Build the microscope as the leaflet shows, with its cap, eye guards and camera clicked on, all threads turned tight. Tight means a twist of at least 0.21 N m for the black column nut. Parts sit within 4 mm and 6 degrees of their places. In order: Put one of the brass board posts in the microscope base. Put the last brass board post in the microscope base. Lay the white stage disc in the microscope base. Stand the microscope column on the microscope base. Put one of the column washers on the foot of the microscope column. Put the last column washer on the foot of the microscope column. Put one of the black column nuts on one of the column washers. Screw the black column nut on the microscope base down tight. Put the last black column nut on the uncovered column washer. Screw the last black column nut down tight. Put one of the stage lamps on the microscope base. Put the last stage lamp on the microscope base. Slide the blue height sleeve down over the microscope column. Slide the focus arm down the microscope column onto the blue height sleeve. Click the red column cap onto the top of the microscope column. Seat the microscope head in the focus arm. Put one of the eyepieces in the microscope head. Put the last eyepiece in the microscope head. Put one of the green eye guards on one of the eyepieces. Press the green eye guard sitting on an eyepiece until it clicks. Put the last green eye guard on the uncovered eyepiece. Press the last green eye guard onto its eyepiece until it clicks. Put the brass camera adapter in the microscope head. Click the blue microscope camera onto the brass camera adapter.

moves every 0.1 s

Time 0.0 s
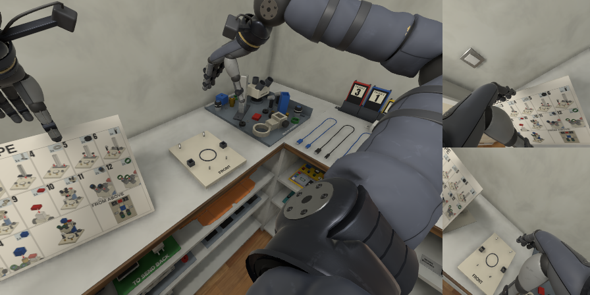C541 R504561376500600500423500564096t515488623i521606624m504606625r487607622l472604602e594530329 L418556333500600500577500436096t515512623i521394624m504394625r487393622l472396602e405531246 E449541

hold
E509500
E529500
E549500
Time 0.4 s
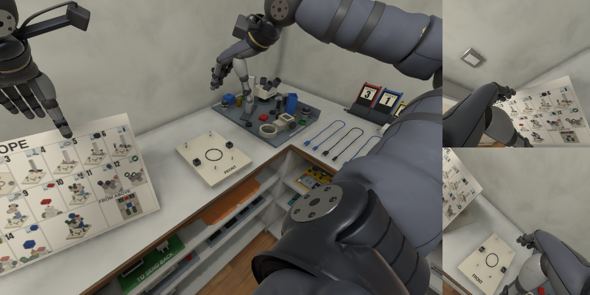C541 R513561376500600500427500568096t515488623i521606624m504606625r487607622l472604602e600530323 L425556337500600500573500431096t515512623i521394624m504394625r487393622l472396602e406531252 E453541

E555500
E541500
hold
hold
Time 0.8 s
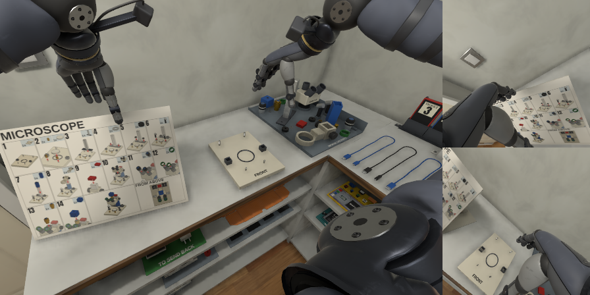C541 R537561372500600500440500580096t515488623i521606624m504606625r487607622l472604602e613530305 L443556349500600500560500420096t515512623i521394624m504394625r487393622l472396602e411531267 E463541

hold
hold
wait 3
B500500496
B500500490
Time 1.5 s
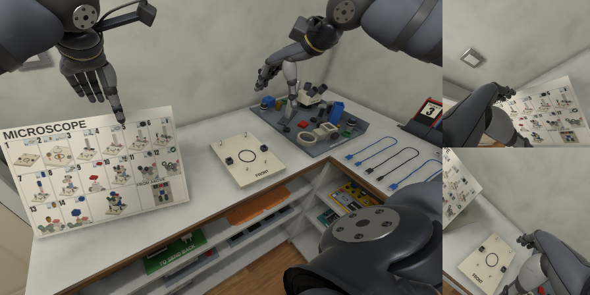C541 R537561372500600500440500580096t515488623i521606624m504606625r487607622l472604602e614530305 L444556349500600500560500420096t515512623i521394624m504394625r487393622l472396602e411531267 E463541

B500500481
B500500473
R502500500 B500500465
L502500500 B500500459
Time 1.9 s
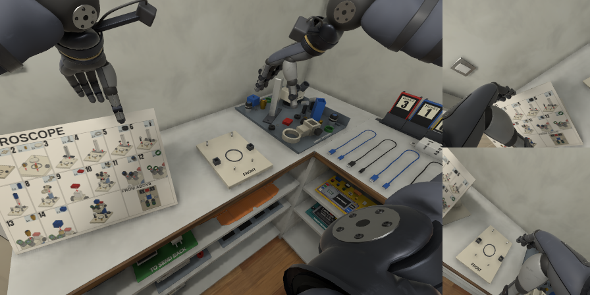C541 R538561372500600500440500580096t515488623i521606624m504606625r487607622l472604602e613530306 L444556349500600500560500420096t515512623i521394624m504394625r487393622l472396602e410531266 E463541

B500500453
B500500446
B500500440
R501500499 L501499500 B500500435
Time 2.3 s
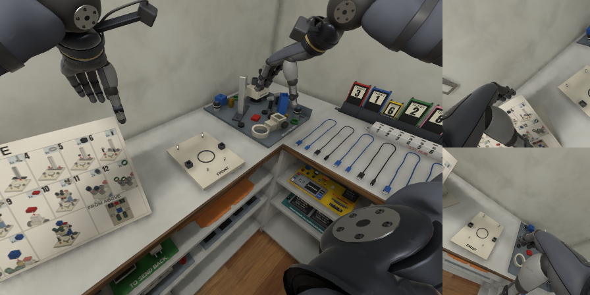C541 R538561372500600500440500580096t515488623i521606624m504606625r487607622l472604602e612530307 L444556349500600500560500420096t515512623i521394624m504394625r487393622l472396602e410531266 E463541

B500500430
B500500426
B500500422
L500500500 B500500420
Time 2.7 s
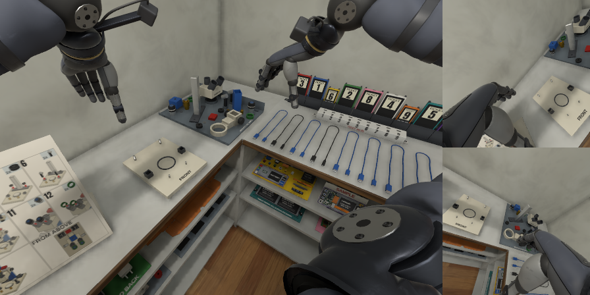C541 R538561372500600500440500580096t515488623i521606624m504606625r487607622l472604602e612530307 L445556349500600500560500420096t515512623i521394624m504394625r487393622l472396602e410531265 E463541

R501499499 B500500417
B500500415
B500500414
B500500414
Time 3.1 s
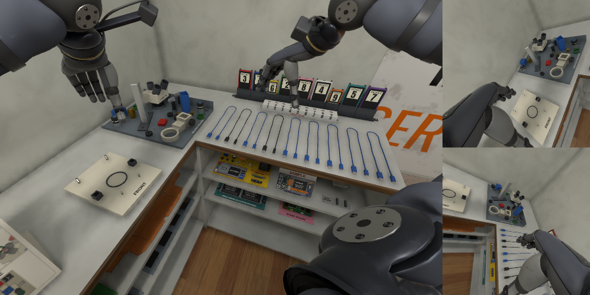C541 R538561372500600500440500580096t515488623i521606624m504606625r487607622l472604602e611530307 L445556349500600500560500420096t515512623i521394624m504394625r487393622l472396602e410531265 E463541

B500500415
B500500416
B500500418
B500500420
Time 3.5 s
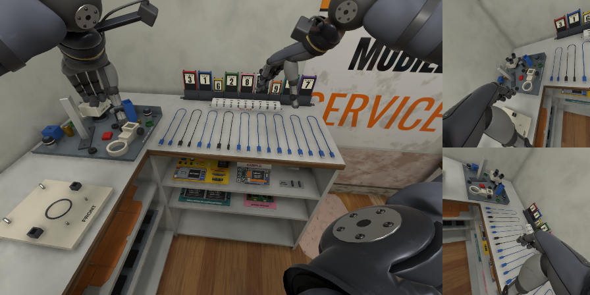C541 R538561372500600500440500580096t515488623i521606624m504606625r487607622l472604602e612530307 L445556349500600500560500420096t515512623i521394624m504394625r487393622l472396602e410531265 E463541

B500500424
B500500428
R499500500 B500500433
B500500438
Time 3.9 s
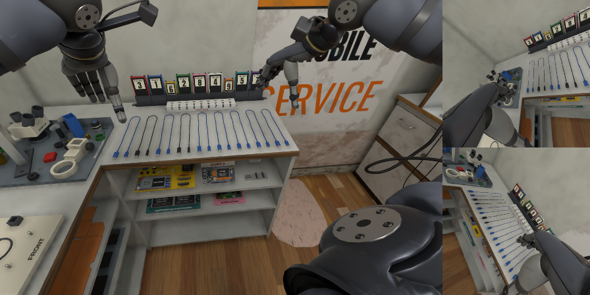C541 R538561372500600500440500580096t515488623i521606624m504606625r487607622l472604602e612530306 L444556349500600500560500420096t515512623i521394624m504394625r487393622l472396602e410531266 E463541

B500500444
L499500499 B500500450
R499499499 B500500456
B500500463
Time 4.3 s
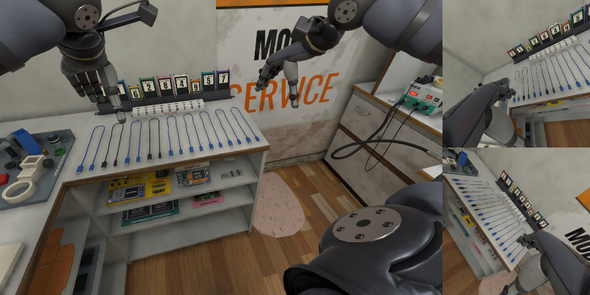C541 R538561372500600500440500580096t515488623i521606624m504606625r487607622l472604602e613530306 L444556349500600500560500420096t515512623i521394624m504394625r487393622l472396602e410531267 E463541

B500500471
R499500500 L499500499 B500500478
R498500500 B500500486
R498500500 L498500499 B500500493
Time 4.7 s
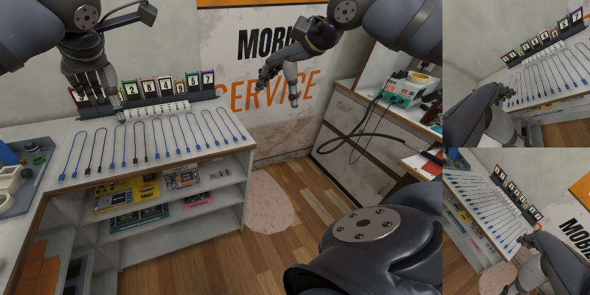C541 R538561372500600500440500580096t515488623i521606624m504606625r487607622l472604602e614530304 L444556349500600500560500420096t515512623i521394624m504394625r487393622l472396602e411531268 E463541

B504500499
B512500501
B523500501
B534500500
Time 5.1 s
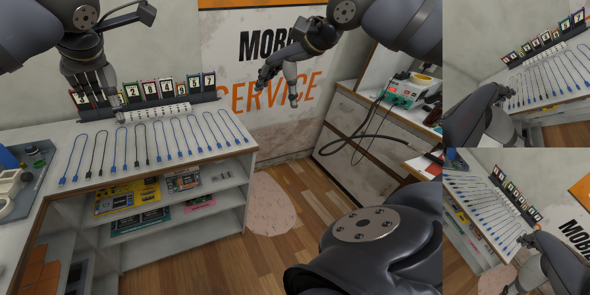C541 R537561372500600501440500580096t515488623i521606624m504606625r487607622l472604602e614530304 L444556349500600500560500420096t515512623i521394624m504394625r487393622l472396602e411531267 E463541

B544500500
B552500500
B558500501
B563500500
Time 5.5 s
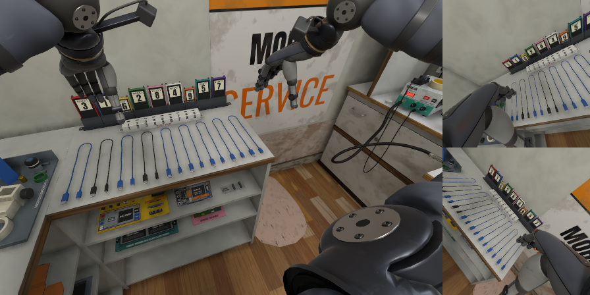C541 R537561372500600500440500580096t515488623i521606624m504606625r487607622l472604602e616530302 L444556349500600500560500420096t515512623i521394624m504394625r487393622l472396602e413531265 E463541

B567500500
B569500500
B569500501
B567500500
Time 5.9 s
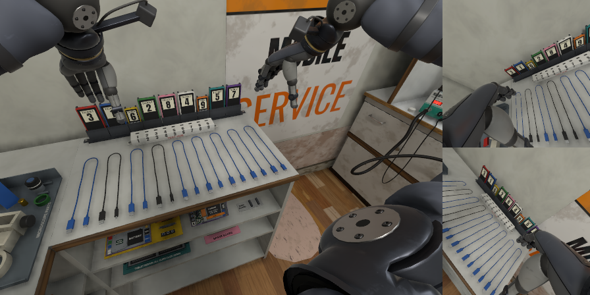C541 R538561372500600500440500580096t515488623i521606624m504606625r487607622l472604602e616530301 L444556349500600500560500420096t515512623i521394624m504394625r487393622l472396602e413531265 E463541

B564500500
B559500500
B553500500
B545500500
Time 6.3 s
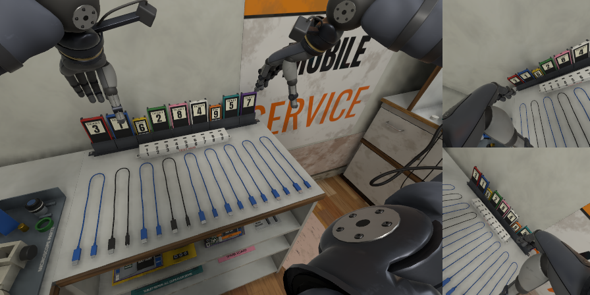C541 R538561372500600500440500580096t515488623i521606624m504606625r487607622l472604602e616530302 L444556349500600500560500420096t515512623i521394624m504394625r487393622l472396602e413531265 E463541

B536500500
B526500500
B516500500
B506500501
